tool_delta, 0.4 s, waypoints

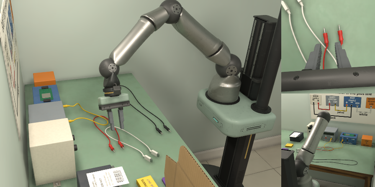R -62 668 960, 16 90 -40, -92 0 -39, 26. Base. Camera 743, 2 48 88, 100 -4 0

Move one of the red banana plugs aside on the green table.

R502493508503500496500 B500500500
